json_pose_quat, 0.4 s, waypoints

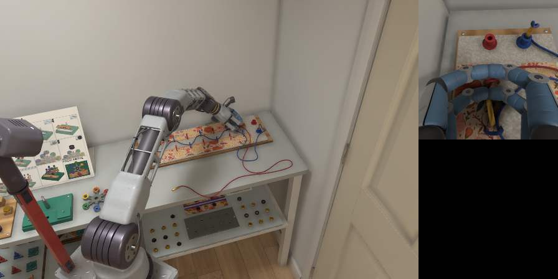R 1137 41 35, 49 -50 -71, -70 -71 1, 0, tips 18 -5 131, 18 5 131, -18 6 131, -18 -7 131. Camera -12 -548 1082, 62 41 -66, 51 -86 -5
{"arm": {"position": [1.137, 0.041, 0.035], "rotation": [0.149, 0.856, -0.349, 0.350], "gripper": 0.000, "thumb": [0.018, -0.005, 0.131], "index": [0.018, 0.005, 0.131], "middle": [-0.018, 0.006, 0.131], "ring": [-0.018, -0.007, 0.131]}}

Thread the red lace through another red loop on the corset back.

{"arm": {"position": [1.134, 0.040, 0.051], "rotation": [0.150, 0.856, -0.349, 0.350], "thumb": [0.018, 0.016, 0.111], "index": [0.018, -0.028, 0.100], "middle": [-0.018, -0.026, 0.101], "ring": [-0.018, 0.026, 0.101]}}
